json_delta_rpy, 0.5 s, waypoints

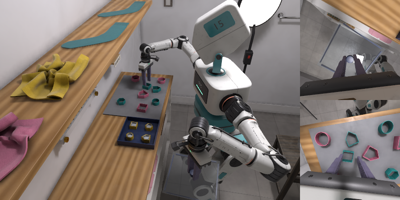R 376 -447 69, 0 2 -100, 62 78 1, 58. L 321 440 168, -1 0 -100, 25 -97 0, 29. Base. Camera 567 983 985, -12 -79 -60, -99 17 -3

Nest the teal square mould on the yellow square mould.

{"right": {"position": {"x": -1.1, "y": -11.3, "z": -3.6}, "rotation": {"roll": -0.8, "pitch": 0.1, "yaw": 0.0}}, "left": {"position": {"x": 0.2, "y": 0.2, "z": -0.2}, "grip": 0.15}}
